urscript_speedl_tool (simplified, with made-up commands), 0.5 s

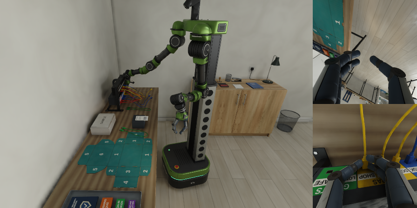R -371 842 1965, -13 98 -16, 7 -15 -99, 7, tips 0 -13 144, 12 11 146, -12 12 147. L 151 745 994, -24 88 -41, 93 33 16, 22, tips 0 20 146, 12 -19 147, -12 -19 147. Base. Camera 1706, 0 46 89, 100 1 0

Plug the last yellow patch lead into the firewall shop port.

right: speedl(in_tool([0.000, 0.000, 0.002, 0.00, 0.00, 0.00]), a=5)
right: rq_move(205)
right: set_thumb([0.000, -0.034, 0.010])
right: set_index([0.000, 0.035, 0.007])
right: set_middle([0.000, 0.033, 0.008])
left: speedl(in_tool([0.001, -0.001, 0.000, 0.00, 0.00, 0.00]), a=5)
left: rq_move(211)
left: set_thumb([0.000, 0.000, 0.000])
left: set_index([0.000, 0.000, 0.000])
left: set_middle([0.000, 0.000, 0.000])
set_base([0.001, 0.000, 0.001])
